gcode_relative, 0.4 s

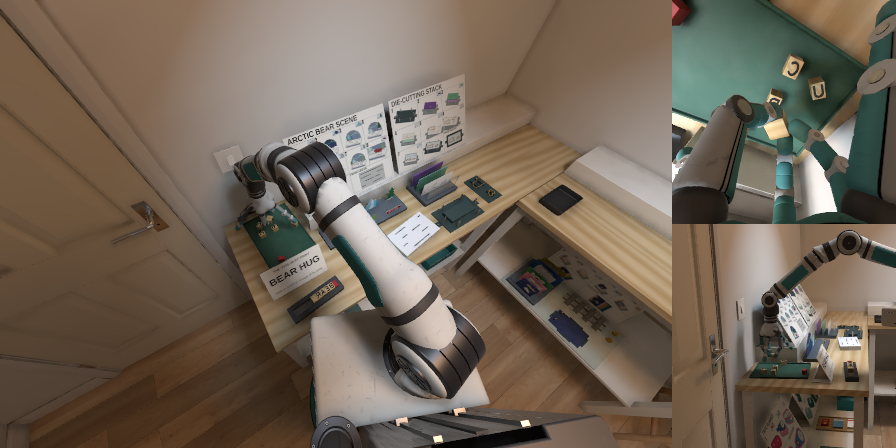R 615 367 907, 1 0 -100, 100 4 1, 18, tips 0 -17 146, 106 -34 135, 8 10 145, -11 17 147, -106 -34 136. Base. Camera 15 180 1702, 56 -8 -83, -13 -99 0

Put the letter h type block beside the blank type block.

G91 G1 X-97.3 Y-25.5 Z45.4 A-0.3 B0.1 C28.7 S2.7
M100 (index) -5.5 2.3 4.5
